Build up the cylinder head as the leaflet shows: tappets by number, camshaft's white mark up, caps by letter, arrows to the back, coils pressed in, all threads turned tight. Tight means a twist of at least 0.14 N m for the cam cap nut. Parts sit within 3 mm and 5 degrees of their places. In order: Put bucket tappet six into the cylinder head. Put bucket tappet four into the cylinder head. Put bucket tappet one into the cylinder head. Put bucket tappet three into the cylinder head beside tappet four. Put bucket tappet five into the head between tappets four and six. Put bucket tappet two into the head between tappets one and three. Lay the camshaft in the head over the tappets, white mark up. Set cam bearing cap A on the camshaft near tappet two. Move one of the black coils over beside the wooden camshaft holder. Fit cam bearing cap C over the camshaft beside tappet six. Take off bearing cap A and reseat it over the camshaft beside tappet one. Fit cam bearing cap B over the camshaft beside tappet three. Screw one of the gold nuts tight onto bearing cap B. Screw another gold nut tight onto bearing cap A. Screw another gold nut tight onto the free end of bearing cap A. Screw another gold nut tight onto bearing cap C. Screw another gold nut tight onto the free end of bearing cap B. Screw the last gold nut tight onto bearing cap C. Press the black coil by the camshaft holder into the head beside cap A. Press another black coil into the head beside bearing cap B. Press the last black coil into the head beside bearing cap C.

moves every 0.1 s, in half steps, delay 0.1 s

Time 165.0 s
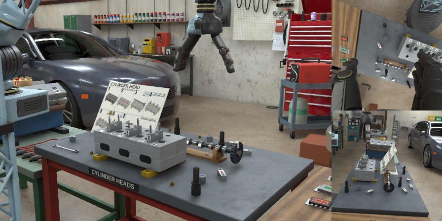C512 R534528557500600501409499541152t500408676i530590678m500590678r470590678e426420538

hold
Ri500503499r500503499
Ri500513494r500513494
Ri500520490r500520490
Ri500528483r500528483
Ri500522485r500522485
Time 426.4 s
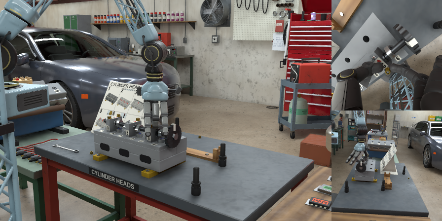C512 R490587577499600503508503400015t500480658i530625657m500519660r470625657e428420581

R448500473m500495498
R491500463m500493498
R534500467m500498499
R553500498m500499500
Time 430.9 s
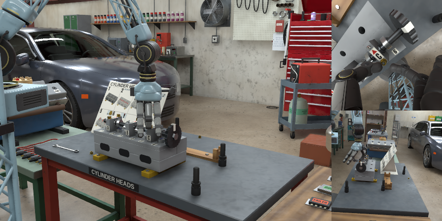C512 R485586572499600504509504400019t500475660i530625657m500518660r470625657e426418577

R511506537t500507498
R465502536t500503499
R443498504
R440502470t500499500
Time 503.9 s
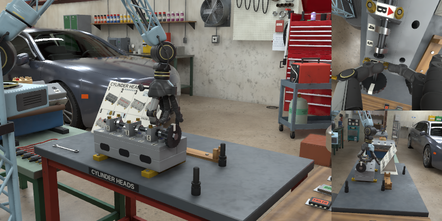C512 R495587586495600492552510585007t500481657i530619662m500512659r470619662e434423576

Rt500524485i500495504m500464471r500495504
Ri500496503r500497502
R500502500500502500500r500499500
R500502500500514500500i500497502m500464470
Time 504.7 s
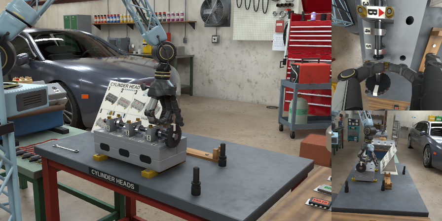C512 R495587585494600493563509577007t500483657i530608670m500513660r470603674e433423577

R502504499500530500500
R502504499500520500500
hold
hold
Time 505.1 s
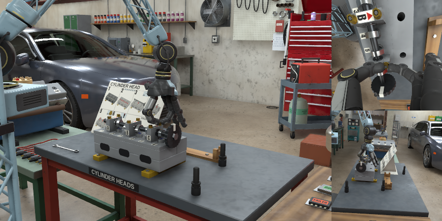C512 R495587585493600495578509562007t500482657i530608670m500513661r470602674e433423578

Rt500518489i500499500m500470478r500505497
R501504502t500506497i500499500m500488494r500502499
Rt500499500i500501500m500499500r500500501
Rm500501500r500499501
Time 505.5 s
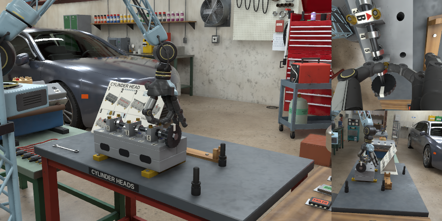C512 R495587585493600495578509562007t500482657i530607671m500513661r470604673e433423578

Rt500499500
Rt500499500m500501500r500498501
Rt500497501i500503498m500504500r500504498
Rt500494501i500507495m500508500r500510493
Ri500511492m500508500r500516489
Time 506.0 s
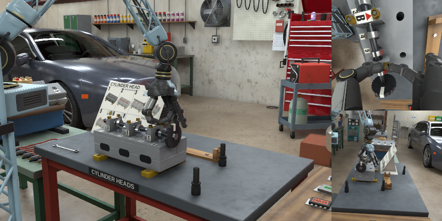C512 R495587585493600495579509561011t500480657i530608670m500514661r470602674e434424579

Ri500511492m500508500r500515489
Rt500500501i500509492m500502500r500511491
R500498500t500502500i500506495m500499500r500507494
R500496500m500497500r500505496
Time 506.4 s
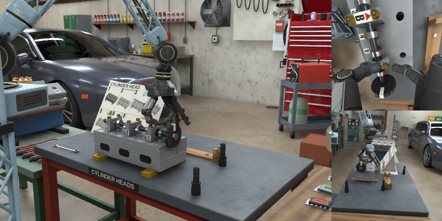C512 R495588586493600495578509561024t500475658i530620662m500523660r470619662e434424579

R500496500t500502500
R500496500i500504497r500504496
hold
hold
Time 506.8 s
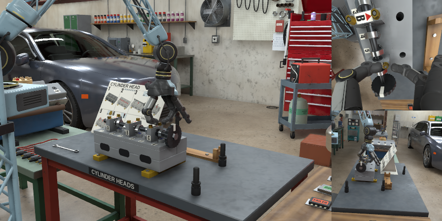C512 R495587586493600495578509561019t500477658i530623658m500520660r470623658e433423579

hold
R500480500
R500460500501500497500
R497442499506500493500
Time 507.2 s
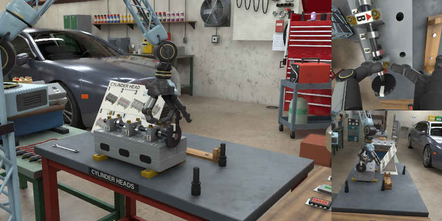C512 R496585586493600495578509561019t500477658i530625657m500520660r470624657e432422578

R497436499507500491500
R497444497505500491500
R497460499504500494500
R500480500
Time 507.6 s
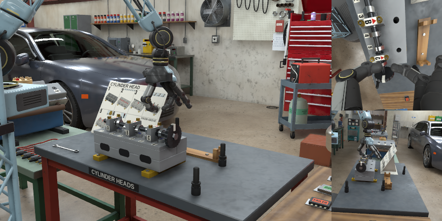C512 R495574586498600498579503562019t500477658i530625657m500520660r470625657e422414573

hold
hold
hold
hold
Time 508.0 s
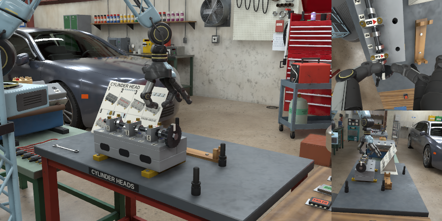C512 R495570586500600500579500562019t500477658i530625657m500520660r470625657e420413572

Rt500492508m500508508
Rt500473518m500530518
Rt500447520m500548519
Rt500441511m500555510
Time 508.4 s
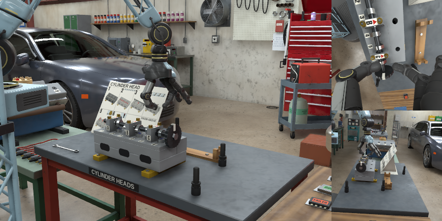C512 R495570586500600499579501562037t500470666i530625657m500530669r470625657e421413572

hold
Rt500474496m500525497
hold
hold
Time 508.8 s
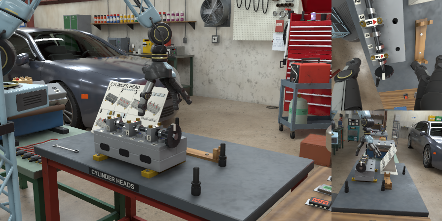C512 R495570586500600499579501562149t500413678i530625657m500585679r470625657e421413572

R521488498510508498500t500500499m500499500
R545480493519516499500t500504499m500494500
R568486486528524500500t500507500m500491500e533514463
R585496487537530500500t500509499m500490499e547526472
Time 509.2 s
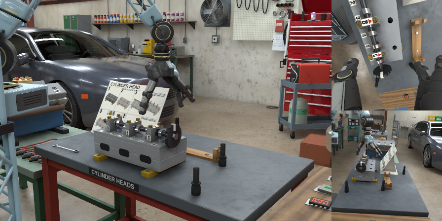C512 R500568585501600506582496557152t500410676i530625657m500588679r470625657e422413568

R594502488539532501500t500510499m500490499e557534464
R595500483539532501500t500509500m500490500e564540444
R595502483540532503500t500508500m500489500
R597520484543532506500t500507500m500489500
